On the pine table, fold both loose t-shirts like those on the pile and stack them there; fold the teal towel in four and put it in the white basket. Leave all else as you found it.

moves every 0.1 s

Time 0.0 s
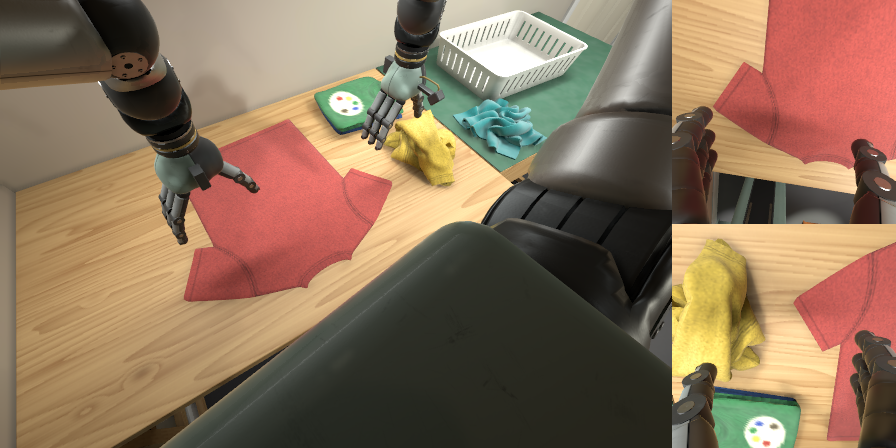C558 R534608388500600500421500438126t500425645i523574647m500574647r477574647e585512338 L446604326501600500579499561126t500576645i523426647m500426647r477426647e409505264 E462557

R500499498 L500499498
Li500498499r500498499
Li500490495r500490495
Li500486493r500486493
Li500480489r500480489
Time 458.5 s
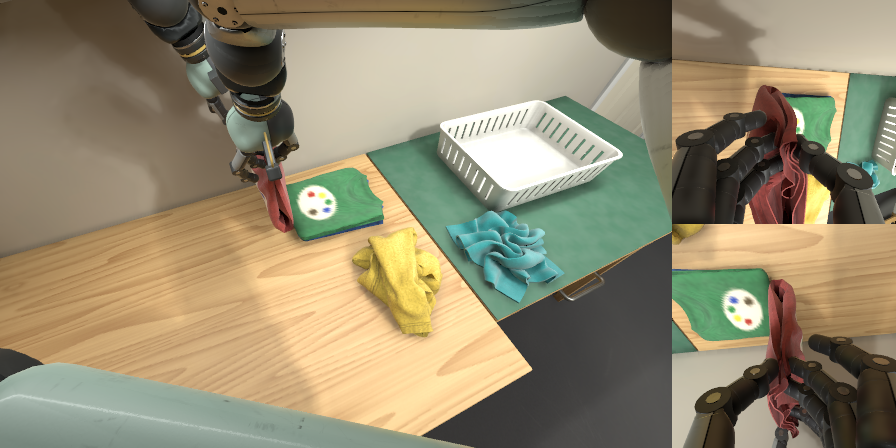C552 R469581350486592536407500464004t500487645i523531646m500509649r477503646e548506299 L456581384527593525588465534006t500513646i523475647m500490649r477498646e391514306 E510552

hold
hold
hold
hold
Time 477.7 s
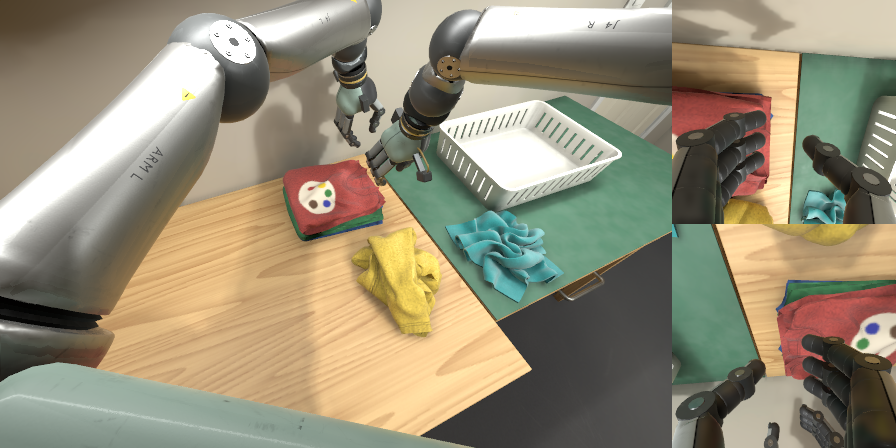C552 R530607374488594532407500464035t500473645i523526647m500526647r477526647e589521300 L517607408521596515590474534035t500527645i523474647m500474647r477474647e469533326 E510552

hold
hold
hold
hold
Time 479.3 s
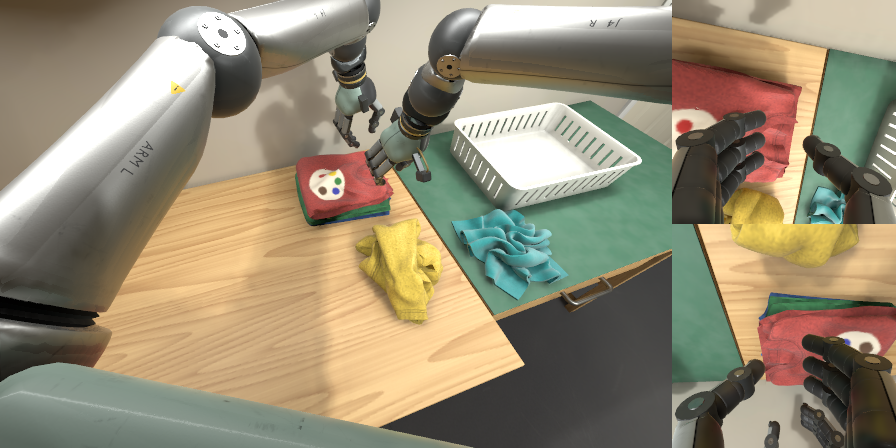C553 R529607373488594532407500464036t500472645i523526647m500526647r477526647e589521299 L517607407521597515590475535036t500527645i523474647m500474647r477474647e467532325 E510552

B464456551
B462452555
B459449559
R501500499 B458448561
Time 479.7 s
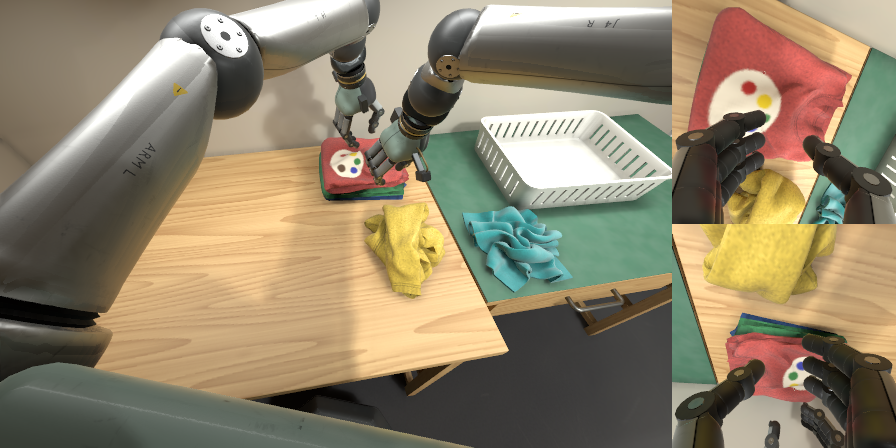C553 R529607374488594532407500464036t500472645i523526647m500526647r477526647e589521299 L517607407521597515590475535036t500527645i523474647m500474647r477474647e468532326 E510552

B459449560
B461451557
B463455553
B467460547
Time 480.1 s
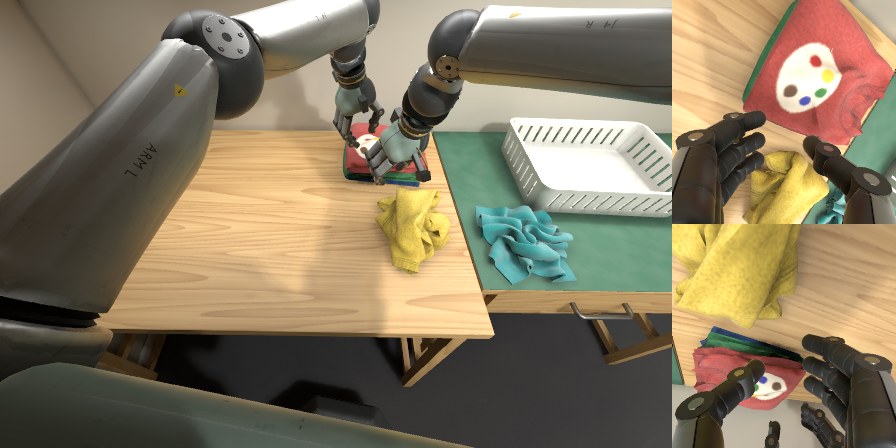C552 R529607374488594532407500464036t500472645i523526647m500526647r477526647e588521301 L517607407521597515590475535036t500527645i523474647m500474647r477474647e468532330 E510552

B471465542
B477473533
B483481524
B490489514
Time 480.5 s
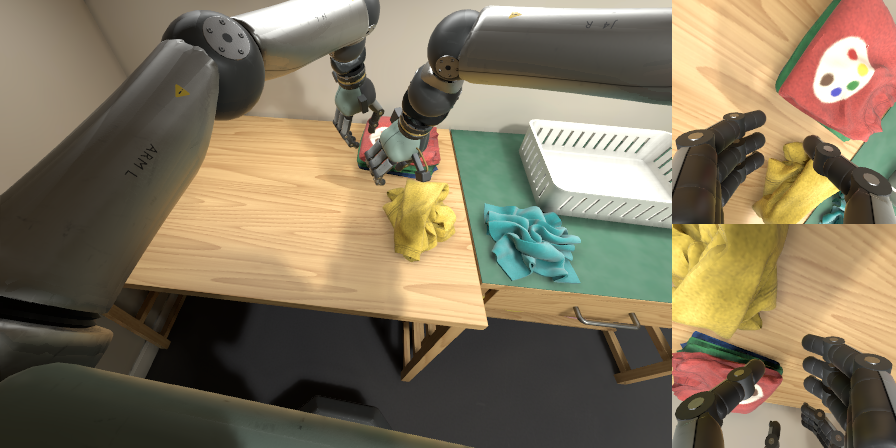C552 R529607375488594532407500464036t500472645i523526647m500526647r477526647e588521301 L516607408521597515590475535036t500527645i523474647m500474647r477474647e467533328 E510552

hold
hold
hold
hold
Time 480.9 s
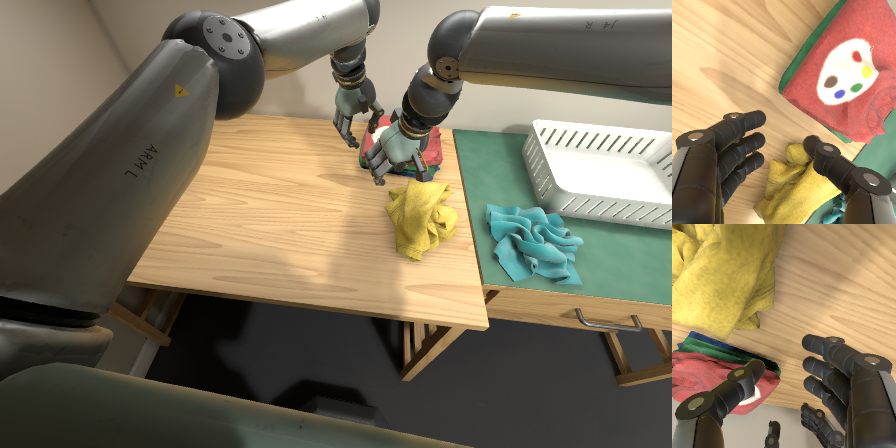C553 R529608374488594531407500464036t500472645i523526647m500526647r477526647e589521299 L517608407521597515590475535036t500527645i523474647m500474647r477474647e468532325 E510552

L499497496
hold
hold
hold
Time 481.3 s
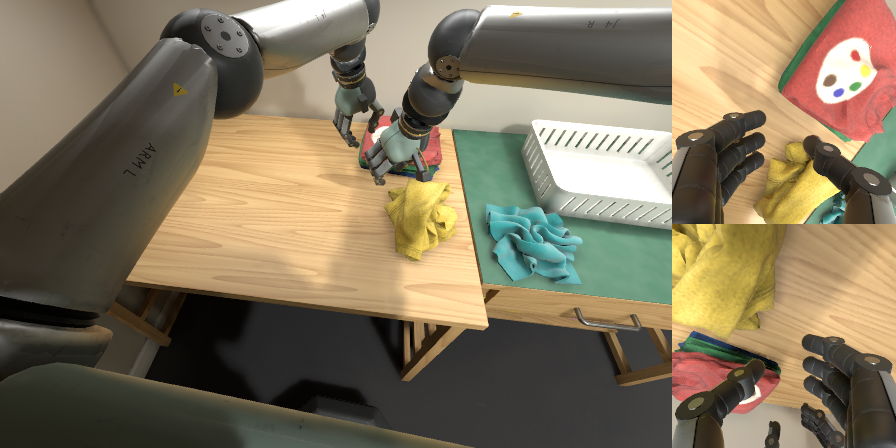C552 R529607374488594532407500464036t500472645i523526647m500526647r477526647e589521300 L516607407521597515590475535036t500527645i523474647m500474647r477474647e467532326 E510552

hold
hold
R501501494500503500500t500498500i500502500m500502500r500502500 L487500490500496499500
R503503490499507500500t500499500r500501500 L475499484500491498500i500499500
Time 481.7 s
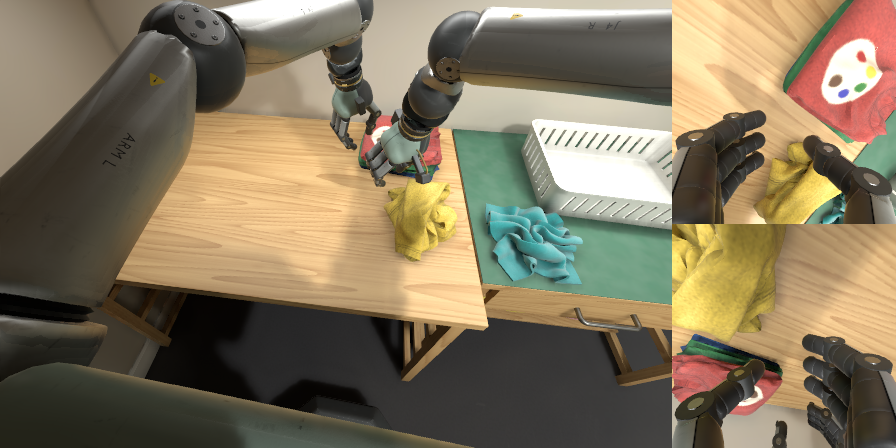C553 R530608373489594532405500467037t500472645i523526647m500526647r477527647e588521299 L513608405521596516588474539036t500527645i523474647m500474647r477474647e462531327 E510552

R503504488498508500500t500496500i500504500m500504500r500503500 L468497482501489497500
R502504488499508500500t500499500i500501500m500501500r500501500 L469498481501489497500
R505505487499509500500t500496500i500504500m500504500r500504500 L469498480501488497500
R505506486498510500500t500499500i500501500m500501500r500501500 L469498478500488497500t500501500m500499500r500499500
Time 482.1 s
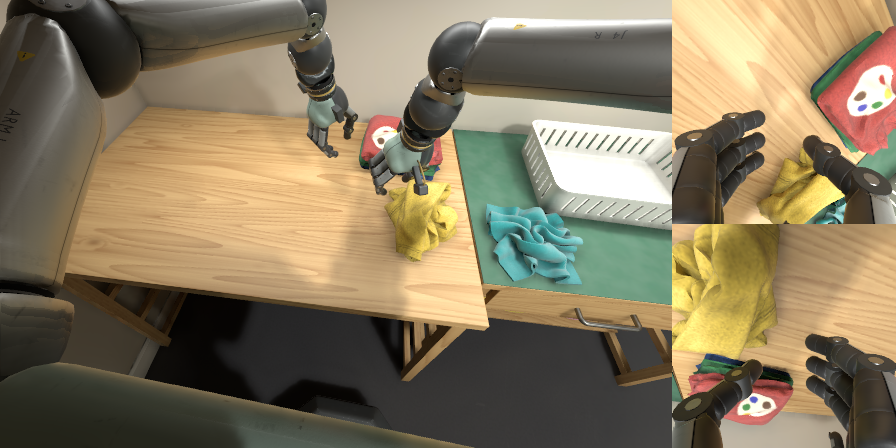C553 R532610368493595531402499480043t500469645i523529647m500530647r477529647e591522299 L500607398523595522579469553036t500528645i523474647m500474647r477474647e435528329 E510552

R505506485498510500500t500496500i500504500m500504500r500504500 L466498478500487497500
R505506485498511500500t500499500i500501500m500501500r500501500 L463498477500486497500
R506506485498511500500t500496500i500504500m500504500r500504500 L462499476500486497500
R506507484497511500500t500499500i500501500m500501500r500501500 L461498476501485496500i500499500m500499500
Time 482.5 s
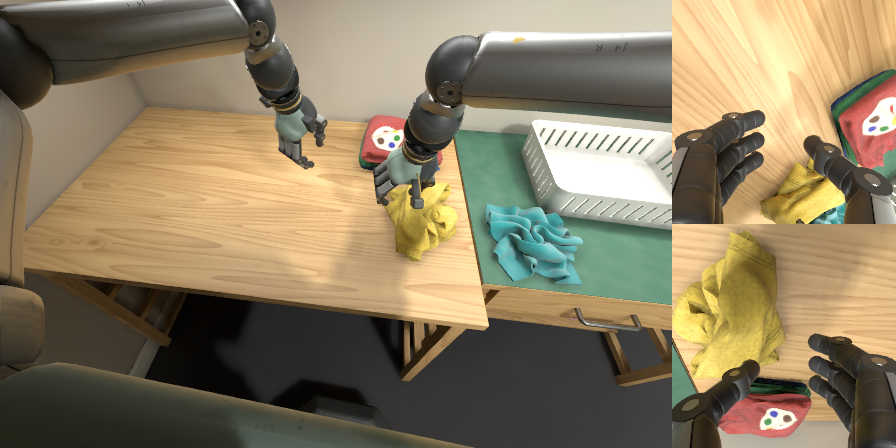C553 R535614361498596528400499497048t500467645i523532647m500532647r477532647e593524299 L483606388522594527564465569037t500528645i523473647m500473647r477473647e412529324 E510552

R506506484497511500500t500495500i500504500m500504500r500504500 L462498476501485496500e459502482
R506506484498511500500t500498500i500501500m500501500r500501500 L462498476500485497500
R506507484498511500500t500495500i500504500m500504500r500504500 L463498477500485497500
R506507484498511500500t500499500i500501500m500501500r500501500e499501501 L464499477501485497500t500501500r500499500
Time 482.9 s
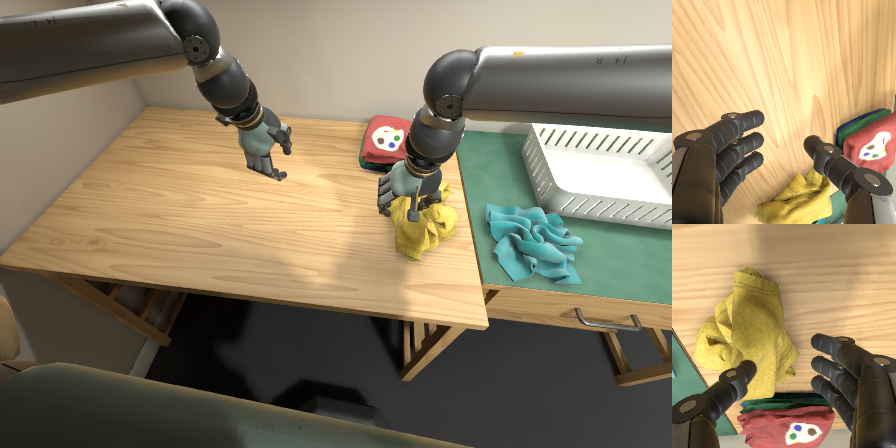C552 R537617355502597525401499514053t500464645i523535647m500535647r477534647e594525299 L467606379520592533544461581038t500528645i523473647m500473647r477473647e393530315 E510552

R506506486498510500500t500496500i500504500m500504500r500504500e497495500 L466498478501487497500
R506505486498510500500t500499500i500501500m500501500r500501500e496492499 L467498479500487497500
R505505487498509500500t500495500i500504500m500504500r500505500e497496500 L470498481500488497500
R505505488498508500500t500499500i500501500m500501500r500501500 L472498482500489498500i500499500m500499500
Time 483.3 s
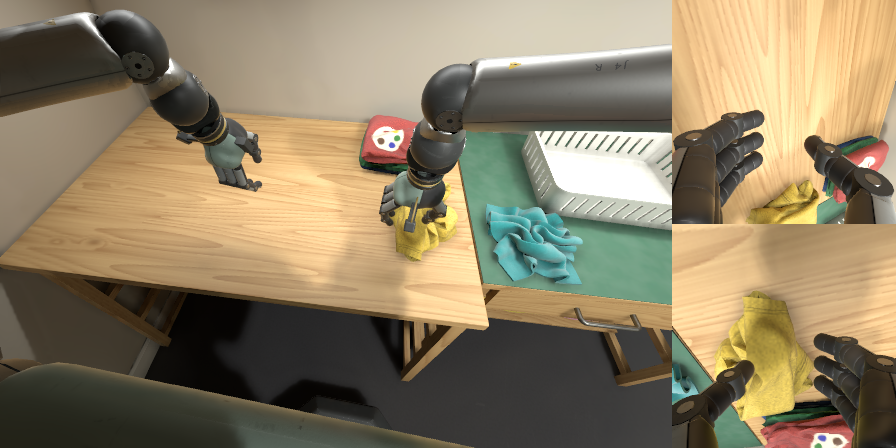C552 R539620349506597522404499528058t500461645i523537647m500537647r477537647e594523299 L452605370518591538526458587039t500529645i523473647m500473647r477472647e380533304 E510552

R506505488499508500500t500495500i500504500m500504500r500504500 L473498483500489498500
R505504489499508500500t500493500i500507500m500507500r500507500 L476499484501490498500
R503502493t500490500i500510500m500510500r500510500 L486499490501494499500
hold
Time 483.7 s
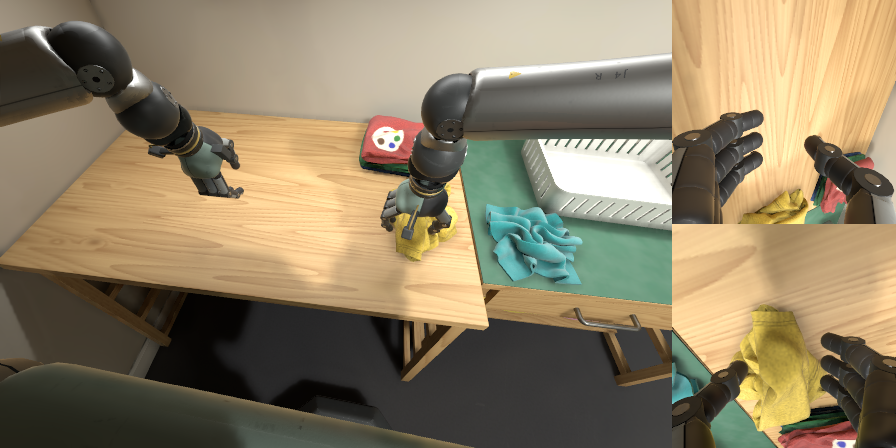C552 R541621346508598520407500536070t500456645i523543647m500543647r477543647e595524299 L444605366516590541515457589040t500529645i523472647m500472647r477472647e372536296 E510552

hold
hold
hold
hold
